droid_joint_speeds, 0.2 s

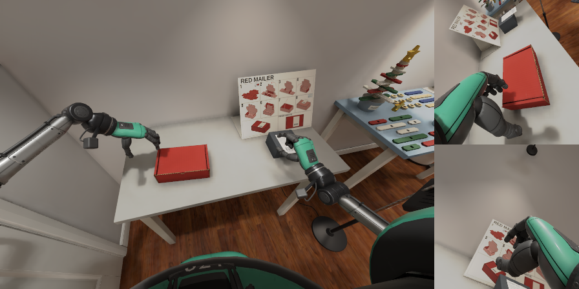R joints -30 47 1 111 42 24 6, 453 -299 174, 83 30 -48, 50 1 87, 20, tips 16 23 124, 15 72 125, 6 44 74, -10 40 66, -21 39 59. L joints 46 50 -46 89 89 -67 -48, 502 204 151, 0 0 -100, -33 94 0, 80, tips 15 1 124, 21 -94 126, 4 -94 125, -13 -95 122, -28 -94 107. Torso joints 331. Base. Head -8 46. Camera 99 -11 605, 65 -10 -75, -14 -99 1

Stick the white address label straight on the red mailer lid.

[0.02, 0.27, -0.21, -0.59, -0.21, 0.98, 0.47, 0.83, -0.002, 0.017, -0.001, 0.002, -0.020, -0.001, 0.000, 0.000, 0.000, 0.000, 0.000, 0.000, -0.002, 0.000, 0.005, 0.00, 0.00, 0.00, 0.00, 0.00, 0.00, 0.00, 0.17, 0.000, 0.000, 0.000, 0.000, 0.000, 0.000, 0.000, 0.000, 0.000, 0.000, 0.000, 0.000, 0.000, 0.000, 0.000, 0.000, 0.000, 0.000, 0.00, 0.00, 0.00]
